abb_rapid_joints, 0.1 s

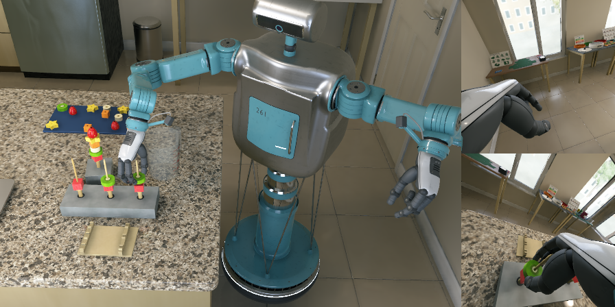R joints 87 38 -68 90 62 -73 48, 615 -165 127, -2 16 -99, 100 9 0, 32, tips 16 22 124, 22 69 125, 4 69 125. L joints 84 95 -44 104 84 -77 63, 456 509 291, 34 -37 -87, -73 -68 0, 14, tips 15 -27 124, 15 -67 125, 7 -44 74. Torso joints 300. Base. Camera 1266 604 991, -65 -44 -62, -59 81 4
T_ROB_R: MoveAbsJ [87.2,38.2,-68.4,90.2,61.7,-72.9,47.6], vmax, fine, tool0;
T_ROB_R: g_MoveTo 32.1;
T_ROB_R: Set_thumb [15.6,21.6,124.1];
T_ROB_R: Set_index [21.5,68.8,124.9];
T_ROB_R: Set_middle [3.6,68.7,125.1];
T_ROB_L: MoveAbsJ [83.8,94.6,-44.2,104.0,84.0,-77.3,62.9], vmax, fine, tool0;
T_ROB_L: g_MoveTo 13.8;
T_ROB_L: Set_thumb [15.2,-26.6,124.2];
T_ROB_L: Set_index [15.4,-67.0,125.2];
T_ROB_L: Set_middle [6.5,-43.8,74.5];
Set_torso [300.0];
Set_base [0.0,0.0,0.0];

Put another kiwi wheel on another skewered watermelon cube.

T_ROB_R: MoveAbsJ [85.8,38.4,-68.7,90.5,60.6,-71.7,47.9], vmax, fine, tool0;
T_ROB_R: g_MoveTo 17.2;
T_ROB_R: Set_thumb [15.8,28.3,123.0];
T_ROB_R: Set_index [21.3,65.1,124.1];
T_ROB_R: Set_middle [3.7,66.2,124.4];
T_ROB_L: g_MoveTo 14.4;
T_ROB_L: Set_thumb [15.0,-26.6,124.2];
T_ROB_L: Set_index [15.8,-66.1,125.2];
T_ROB_L: Set_middle [6.5,-43.9,74.0];
Set_base [0.1,0.0,0.0];
